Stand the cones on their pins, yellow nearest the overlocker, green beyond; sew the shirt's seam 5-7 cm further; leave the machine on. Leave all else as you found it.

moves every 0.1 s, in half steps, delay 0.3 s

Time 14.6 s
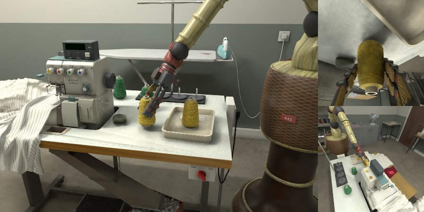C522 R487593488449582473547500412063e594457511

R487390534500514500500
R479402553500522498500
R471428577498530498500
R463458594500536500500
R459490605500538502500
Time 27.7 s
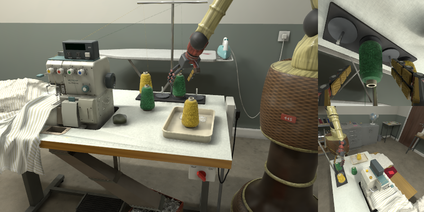C522 R531587569476582552410500457114e608445524

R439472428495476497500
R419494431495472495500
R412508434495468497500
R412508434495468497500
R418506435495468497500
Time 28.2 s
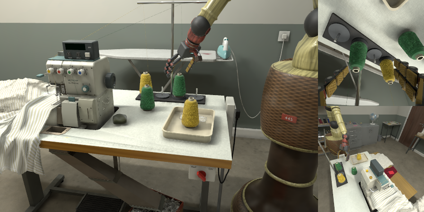C522 R520575552469584545418501443116e609438518

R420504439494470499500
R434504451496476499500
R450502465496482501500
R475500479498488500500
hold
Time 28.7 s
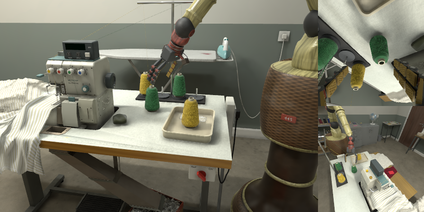C522 R499578537462586534435501424116e598442515

hold
hold
R524496486498504502500
R546496471500510500500
R572494455500514500500e530486471
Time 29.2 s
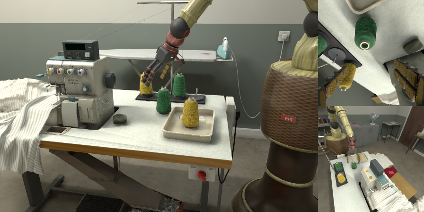C522 R496579534461587531439500421116e596443514

R584494450500514500500e534480471
R577498457500512500500e528484472
R556498470500510500500
R530498484500506498500
hold
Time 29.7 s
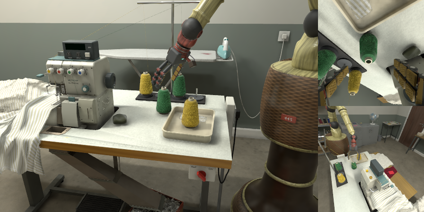C522 R512578524463586535431500427116e605439508

hold
hold
R491522509500500500460
R481552521500500500460
R470580533500500500460
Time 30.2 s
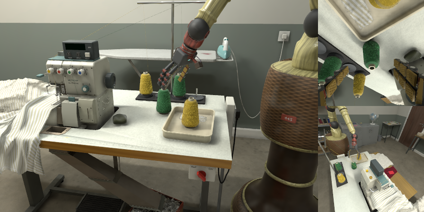C522 R515579522465587535429500429116e606438507

R465584535
R470572531500500502460
R481552523500498502460
R492524511500498502460
R499506504500500502465
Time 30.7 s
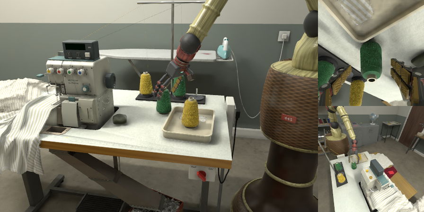C522 R508597529466587536429501430094e594452510

hold
hold
hold
hold
hold
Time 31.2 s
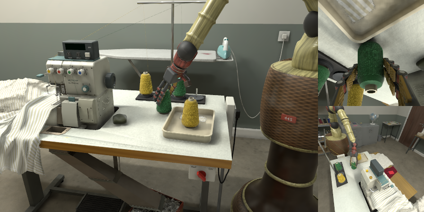C522 R506600531465587536429501430065e592456510

R504492499
R504470499
R504440499
R508408501
R521394503
R546404508500504500500
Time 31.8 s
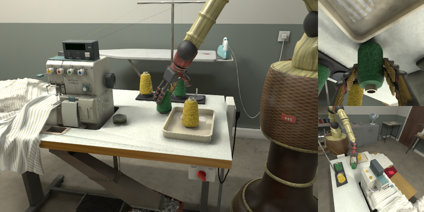C522 R506597530465587536429500429065e595452510

R573430516500508500500
R594466533500510500500
R596488553500510498500
R591502570500510498500e542482526
R582502581500508498500e537484531
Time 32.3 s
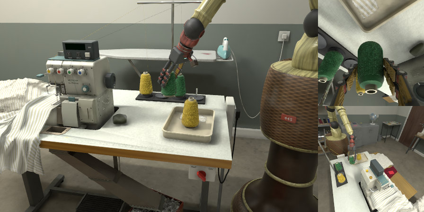C522 R517576532465586536427499431065e611436512

R577500586502506500500e535486533
R576498590502506500500e537490533
R573498588502506500500
R569500587502506498500
R555498573502506500500
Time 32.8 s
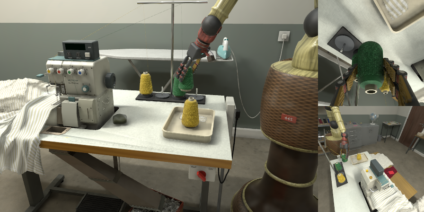C522 R538577551468587538423499436065e622432521

R540498553
R522496527
R509496509
hold
R502496500
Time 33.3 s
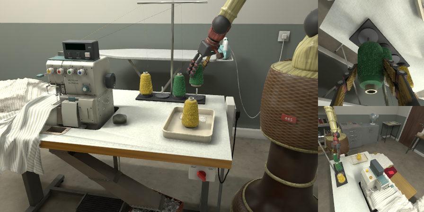C522 R552578570469587539421500439065e630431526

R502500500
R502520498
R499544494
R499564494
R499566496500500500500
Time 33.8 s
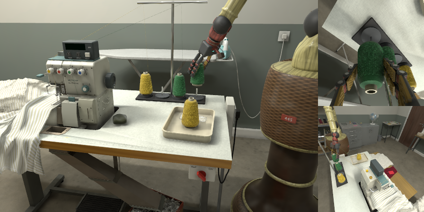C522 R552578570469586540420500439065e630433526

R504556497
R504538499
R504516499
hold
hold
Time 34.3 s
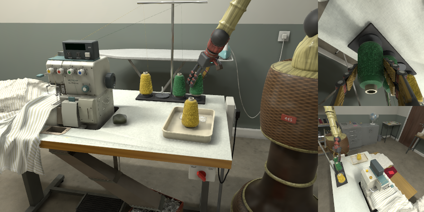C522 R551594569470587540420501440065e625445527

R502498500500500500540
R504498499500500500540
R504496499500500500540
R504496499498500500540
R502496500500500500540
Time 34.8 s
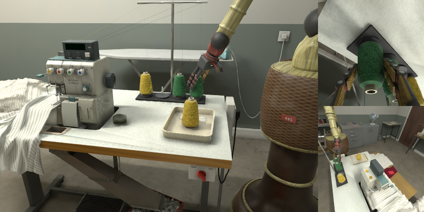C522 R551595569470587540420501439065e625446527

R504490497500500500540
R509472480500500500540
R515450464
R520432445
R522422430
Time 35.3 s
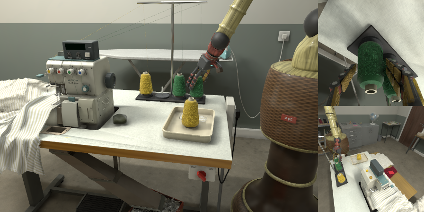C522 R552594568470587540420500439089e626444526

R516426413
R508440402
R495464394e499470462
R486482387
R479496384498498500500
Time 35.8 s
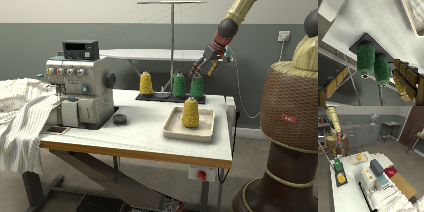C522 R556577551469586540420500439116e636430517

R479502384
R480502386498498500500
R477504384
R477506384498496498500
R475508384
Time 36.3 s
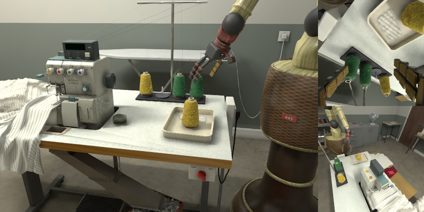C522 R551574523469586540421500439116e631430507

R476510386498496500500
R478512392498496500500
R483512411498494500500
R487508435
R493504465
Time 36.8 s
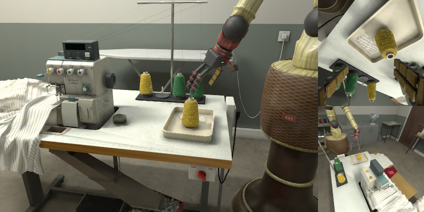C522 R544577494469586540422501437116e624435493

hold
R502498502498498500500
hold
R501502504500500500460
R492522513500500500460
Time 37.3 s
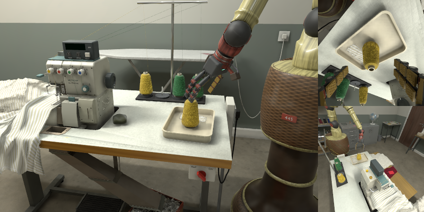C522 R542579482468587538424500436116e621437489

R479548525500500500460
R471570537
R468580541
R475570536498498502460
R482550527498498502460
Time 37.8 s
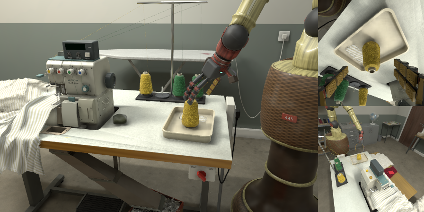C522 R539585485468587538423501436116e615443488

R492524513500498502460
R501506504500500502460
R502496498500500502468
hold
hold
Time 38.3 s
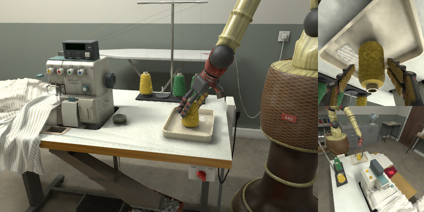C522 R534600492468587538424501435077e609452489

hold
Re485494494
R502492502
R502468502
R500438502
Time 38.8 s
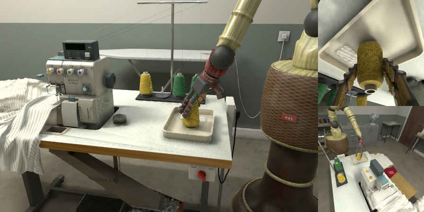C522 R534599492468587538424500435062e608451489

R495406511
R487394524500504500500
R469406551500508500500
R450434576500510500500
R443468595502512500500
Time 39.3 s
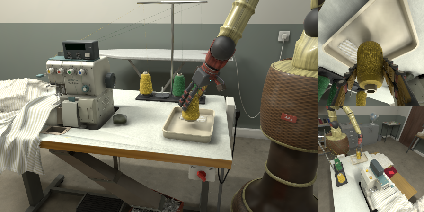C522 R533586493467587538424500435062e614440493

R442488603502512500500
R451498608502510500500
R457498611500510502500
R468496614501508504500
R472496615502508502500
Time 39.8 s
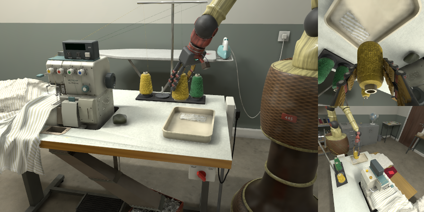C522 R520575514472587541418501442062e609439503

R474496617502508502500
R477498619502508502500
R479498618500506502500
R483496618500506502500
R483496618502506502500
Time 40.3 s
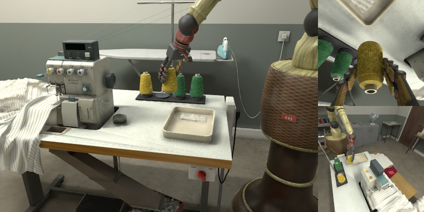C522 R512576544475587543414500449062e603441516

R484496611502506502500
R487498593502506500500
R490496568
R495494537502502502500
hold
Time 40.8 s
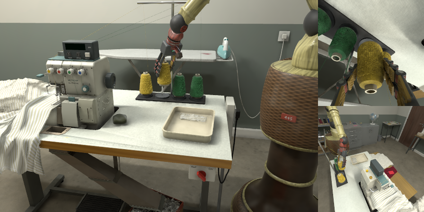C522 R507577573477587544411500454062e598445530

R504494499
hold
hold
hold
R502520498
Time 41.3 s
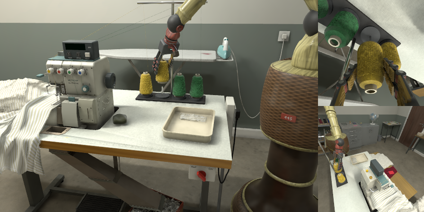C522 R505576580477586545411500455062e597446532

R499546494
R501566496
R500564498
R504554499
R504538499
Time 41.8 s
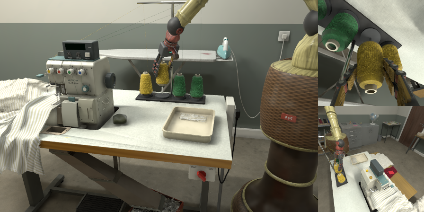C522 R505583579478587545411500455062e594451532

R504516499
hold
hold
hold
hold
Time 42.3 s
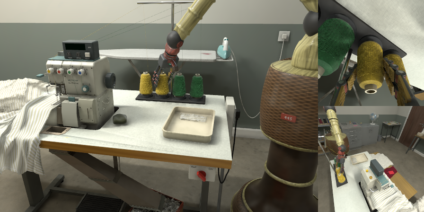C522 R505594579477586545411500455062e591458533

R502494500500500500517
hold
R504494497
R504494497
R504492497
R506488497
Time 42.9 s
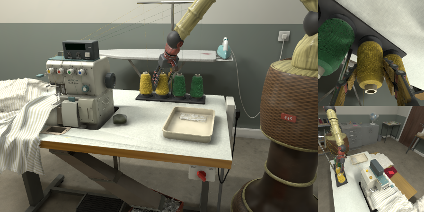C522 R505594579477587545411500455062e591457533

R510470488
R515446476
R521418461
R527408448
R528420429502500500500
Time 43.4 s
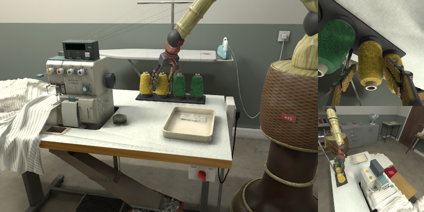C522 R506590577477586545411500455079e594453531

R532444411502498502500
R531476394504498501500
R528496389506496501500
R528512387506496501500
R528512389507496503500
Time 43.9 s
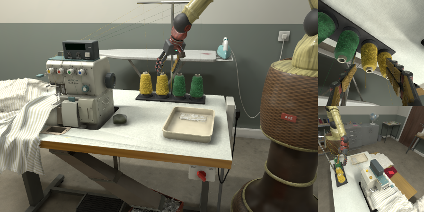C522 R513572557475585546411499454079e606441520

R530510389507496503500
R530510389505496503500
R528510389505496503500
R528512389505496503500
R528512389507496503500
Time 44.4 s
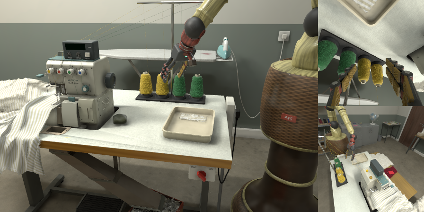C522 R519575531471581551413500451079e610442505

R528512389507496503500
R528510389505496503500
R528510389505496503500
R528510389505496503500
R528510389505496503500
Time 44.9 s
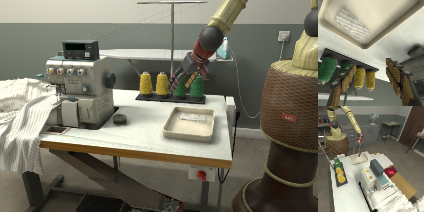C522 R525579502467577554415500448079e612447490

R526510389505496505500
R529510391507496505500
R529510391507496503500
R526510389505496503500
R526510389505496503500
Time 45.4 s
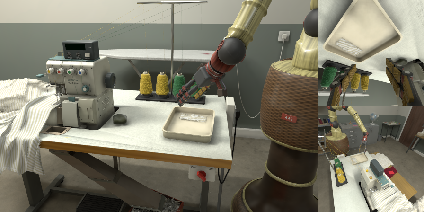C522 R532582473462573557417500445079e614453473

R527510391505496503500
R527510391505496505500
R525512393505496505500
R525520395505496503500
R524530398505494503500
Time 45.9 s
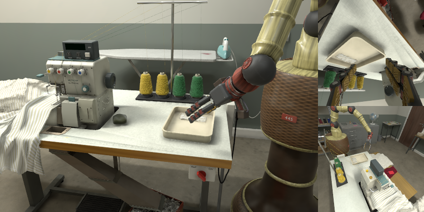C522 R539585444458568560418500442079e617463455

R523548406505494503500
R521566418503496504500
R514586439503498504500
R508600458
R505608479
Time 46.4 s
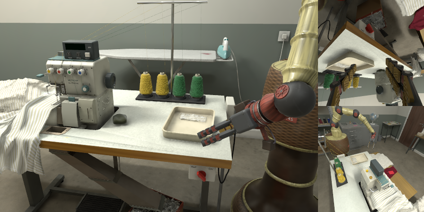C522 R545594417453563562420501439079e619481438

R501606494498498500500
R500588502
R499564504
R499532504498498500500
hold
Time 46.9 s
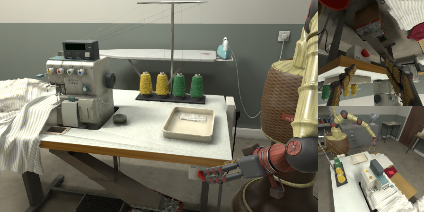C522 R547620409452561563421501439079e618505430

hold
R500496502
R497500507
R484514518
R469528535
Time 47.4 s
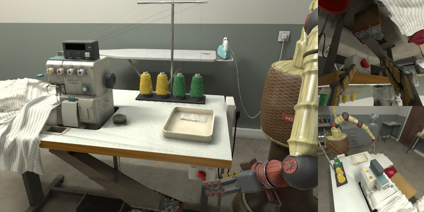C522 R547626409452561562421500439079e618509430

R456540547
R452540547
R461534536
R468522519
R475514508
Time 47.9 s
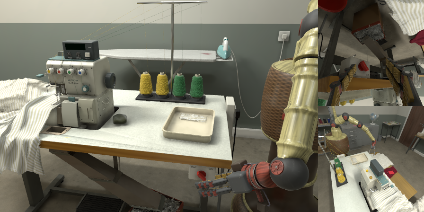C522 R540633416452562562421500439079e612514433

R481510507
R479506507e480512491
R479500507
R487498506
R496496503
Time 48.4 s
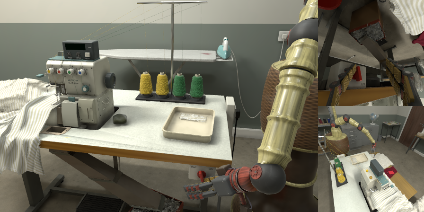C522 R533639419452562563421500439080e608519434

R502490488
R510482470
R516460459
R520444459
R517438465
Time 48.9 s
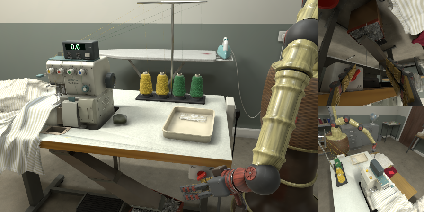C522 R531639418452562562421500439079e607519432

R512444474
R506464487
hold
R501496504
hold
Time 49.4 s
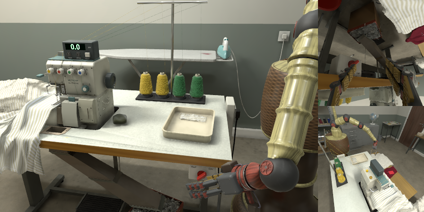C522 R535627409451562562421500438079e611511429

hold
hold
R501496504
R499496506
hold
hold
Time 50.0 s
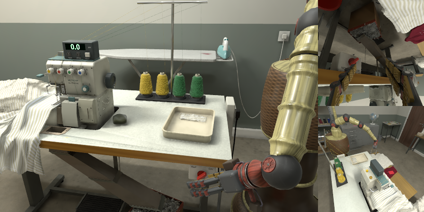C522 R535626408452562562421500439079e611511429

hold
R484476514502498502460
R466454529505496505460
R446430544507494507460
R437420554509494507500
